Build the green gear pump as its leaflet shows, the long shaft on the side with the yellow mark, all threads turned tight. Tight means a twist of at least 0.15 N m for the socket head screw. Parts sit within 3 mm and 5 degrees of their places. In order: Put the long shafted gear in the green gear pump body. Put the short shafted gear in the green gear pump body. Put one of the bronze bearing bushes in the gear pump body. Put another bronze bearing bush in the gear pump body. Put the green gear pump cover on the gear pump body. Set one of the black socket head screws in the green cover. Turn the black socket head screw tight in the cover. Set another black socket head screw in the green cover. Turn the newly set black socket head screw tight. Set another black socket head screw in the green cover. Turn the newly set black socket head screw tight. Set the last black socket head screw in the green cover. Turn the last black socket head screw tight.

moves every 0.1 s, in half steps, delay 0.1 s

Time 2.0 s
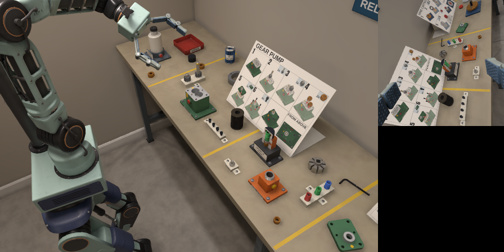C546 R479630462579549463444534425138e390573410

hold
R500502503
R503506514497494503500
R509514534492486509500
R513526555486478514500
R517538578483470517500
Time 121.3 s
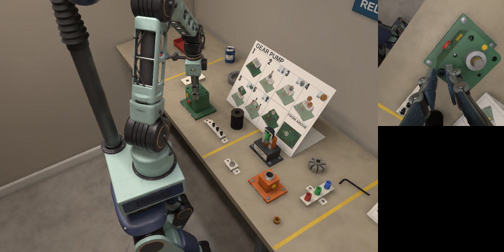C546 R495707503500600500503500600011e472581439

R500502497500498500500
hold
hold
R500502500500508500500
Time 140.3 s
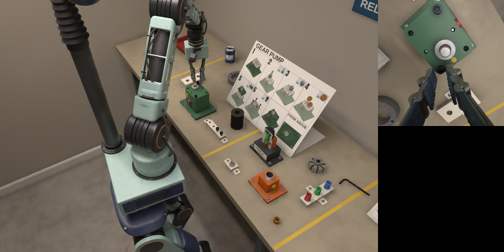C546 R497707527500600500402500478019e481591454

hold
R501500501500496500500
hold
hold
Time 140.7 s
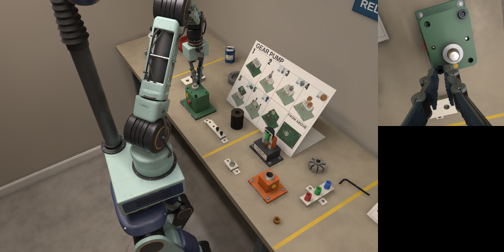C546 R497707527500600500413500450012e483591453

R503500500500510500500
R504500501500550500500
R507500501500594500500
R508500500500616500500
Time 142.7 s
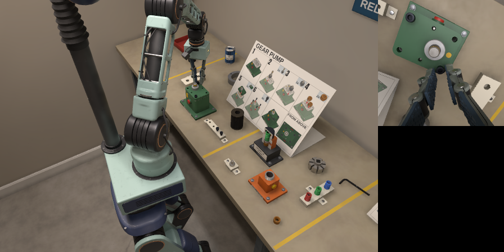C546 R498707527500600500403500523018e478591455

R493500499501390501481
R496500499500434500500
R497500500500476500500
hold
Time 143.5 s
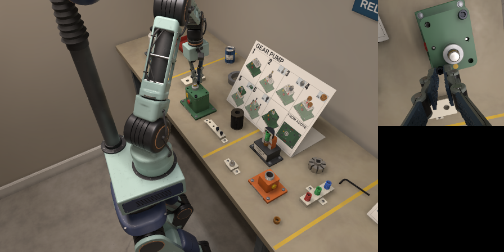C546 R497707527500600500413500451011e483591454

R506500503500596500500
R507500501500614500500
R508500500499616499500
R507500498499616499500
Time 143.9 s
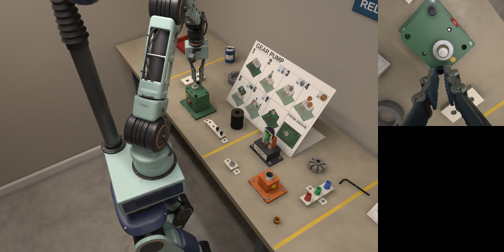C546 R498707527500600500402499520011e478591455

R508500497500616500500
R507500496500616500500
R507500496499610499510
R504500499499568499507
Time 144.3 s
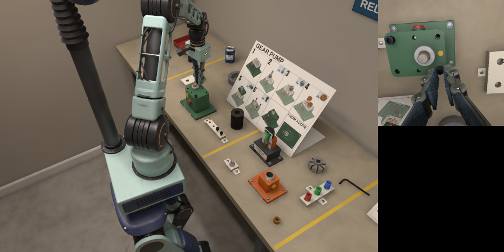C546 R499707526499600500444499583011e474590456

R501500499499524499500
hold
R499500499500490500500
R499502501500450500500
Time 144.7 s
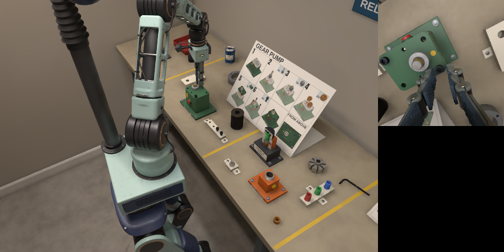C546 R499707526500600500471500596022e472590457

R496502504500406500500
R494500506500386500500
R496498504501382501500e520502494
R494500503501382501500
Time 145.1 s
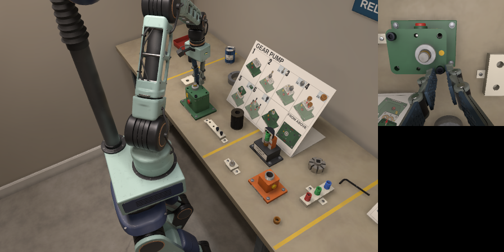C546 R499707527500600500423500564018e476591456

R493500502500382500500
R493500499500384500500
R493500499500390500481
R496500499500430500500
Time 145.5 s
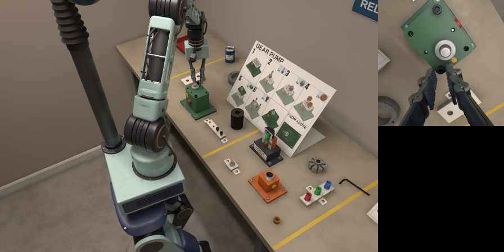C546 R497707527500600500402500480018e480591454

hold
hold
hold
hold
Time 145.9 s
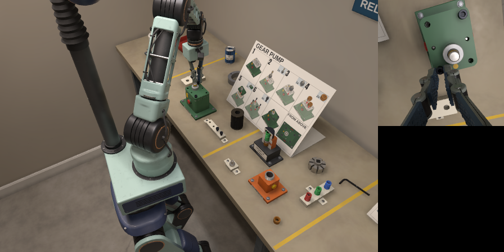C546 R497707527500600500413500451012e482591454

R501500501500508500500
R504500501500550500500
R507500501500594500500
R507500501500614500500
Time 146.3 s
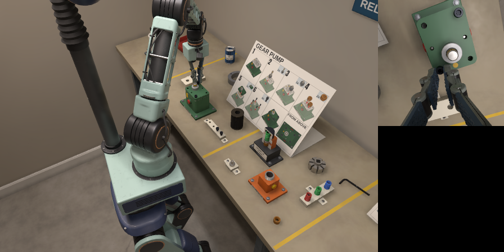C546 R497707527500600500403500475011e480591454

R508500500500616500500
R507500498499618499500
R508500497499618499500
R507500496499620499500
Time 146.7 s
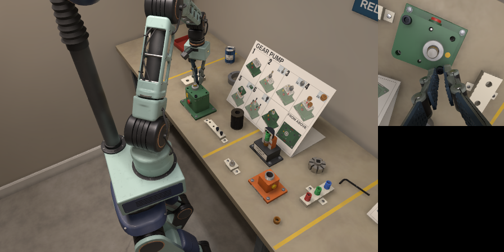C546 R498707527500600500420500560011e475591456

R506500494499608499500
R504500496500568500500
R503500500500524500500
hold
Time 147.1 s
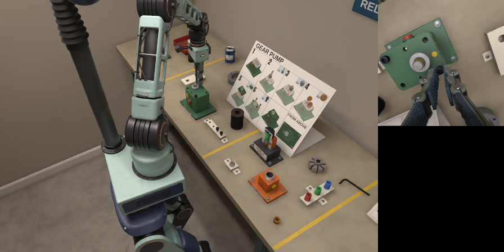C546 R499707526499600500471500596011e472591457

hold
R503500500500498497510
R503500500500498497507
hold
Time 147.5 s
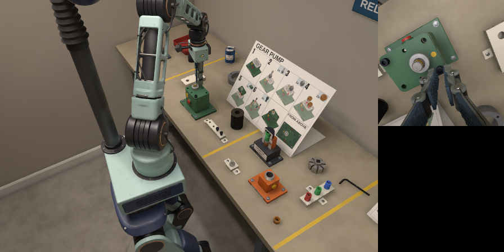C546 R499707526500600500472500596018e471590457

hold
R497500500500492500500
R497500503500450500500
R497500506500406500500
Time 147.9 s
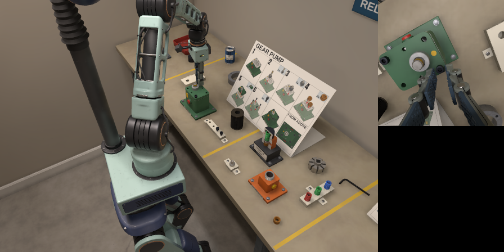C546 R499707526501600500464500593019e472590456

R497500506500386500500
R494500503500382500500
R493500502500382500500
R493500502500382500500
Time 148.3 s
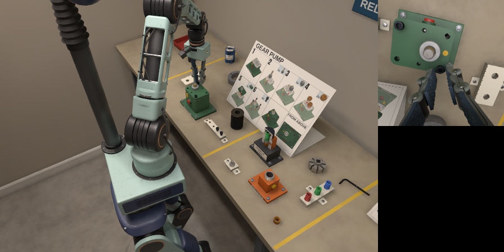C546 R498707527501600500406501535019e478591455

R493500502499382501500
R493500499499392501481e520502494
R496500499501432501500
R499500499
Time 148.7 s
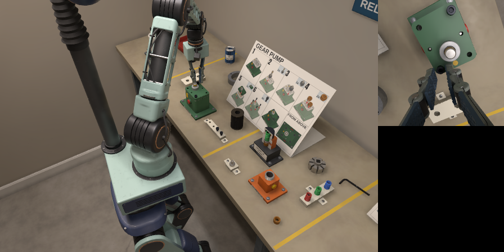C546 R497707527500600499408500460016e482591454

R501500501500496500500
hold
hold
R501500501500510500500
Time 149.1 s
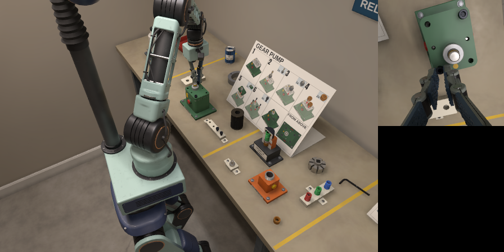C546 R497707527500600500413500450011e483591454

R504500501500550500500
R507500501500594500500
R508500500500616500500
R508500500499620499500
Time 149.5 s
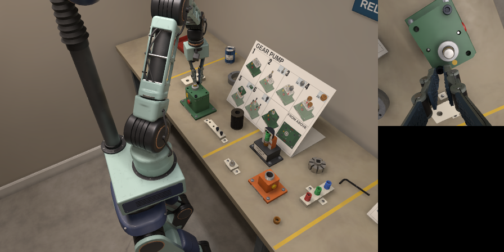C546 R497707527500600500401500485011e480591454

R507500498499616499500
R507500496500616500500
R507500496500618500500
R506500494499610499510
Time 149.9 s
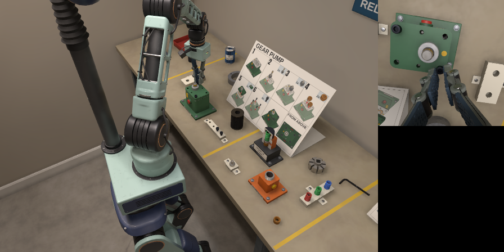C546 R499707526499600500435499576011e474590456

R503500497499566499507
R500500497500524500500
hold
R500500500500490500500
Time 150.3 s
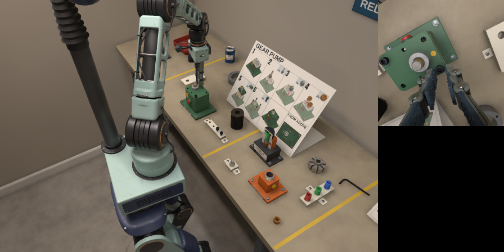C546 R499707526500600500472500596018e472590457

R497502503500448500500
R496502504500406500500
R496500504500388500500
R496498504500384500500
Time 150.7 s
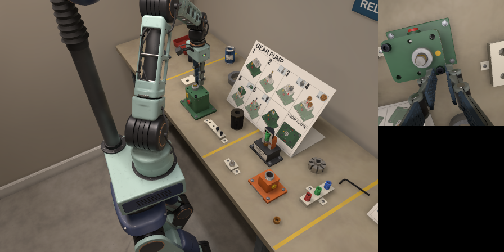C546 R499707526500600500438500579018e474590456

R493500504500380500500e518502496
R492500503500380500500
R492500500500384500500
R496500499501390501481
